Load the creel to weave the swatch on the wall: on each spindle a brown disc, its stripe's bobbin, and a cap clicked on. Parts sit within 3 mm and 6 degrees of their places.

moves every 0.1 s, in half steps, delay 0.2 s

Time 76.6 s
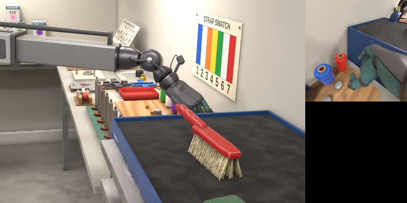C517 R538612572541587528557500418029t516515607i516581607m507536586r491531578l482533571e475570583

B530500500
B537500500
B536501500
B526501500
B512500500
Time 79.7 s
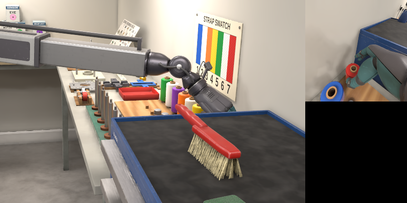C517 R560617574541587529557500418071t515505622i523591622m506590623r491531578l482533570e497574585

Rt500505500i500497500m500497500r500500499l501500500
Rt500499500i500501500m501500500r500500501l500500501
Rt500504500i500498500m500498500r500500499l501500500
R501510501t499500500i500498500m500497500r500500501l500501501
R500528503t500503500i500495500m500495500
R500538503t500503500i500495500m500495500
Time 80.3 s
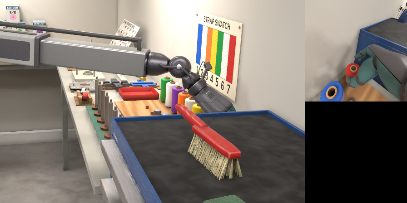C517 R560617574541587528557500418065t515508622i523589623m506588623r492531578l482532570e497574585

R501536501t500503500i500495500m500495500
R500524500t500503500i500495500m500495500r500500499
R500512500t500503500i500495500m500495500
R500504500t500503500i500495500m500495500
Rt500503500i500495500m500495500
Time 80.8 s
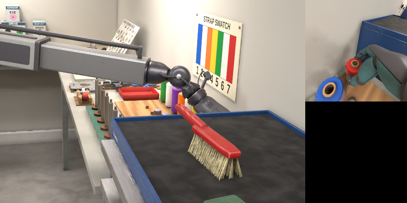C517 R560625574541587529557500418054t515512622i523581623m506580623r492531579l482533570e497581585

Rt500501500i500499500m500499500
Rt500510499i500497500m500496499r500499498l501499499
Rt501519496i499493499m500492497r500499496l501499496
Rt502524495i499489499m500489497l502499496
Rm500488497r500499496l502499496
Rt501523495i499487499m499486497r500499496l502499496
R500496500r500499496l501499496
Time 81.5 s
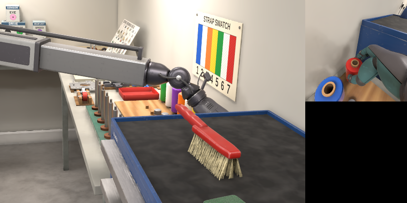C517 R560626574541587529557500418047t515515622i523577623m506577623r492531575l483532567e497581585

R500488500r500499496l501499496
R500472500t502525494m500488497r500499496l501499496
R499454501r500499496
R484440498r500499496l500500498
R462428498t502524494r500499496
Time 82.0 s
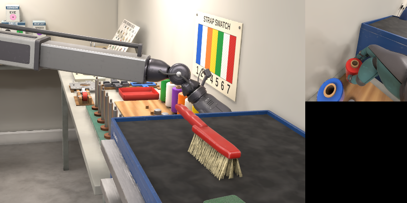C517 R560622574541587528557500418046t515514622i523576623m506576623r492529570l484530560e497579585

R438428497
R421438496r500500497l500501499
R412448496
R408454495500498500500
R407456493500492500500r500500497l500501500
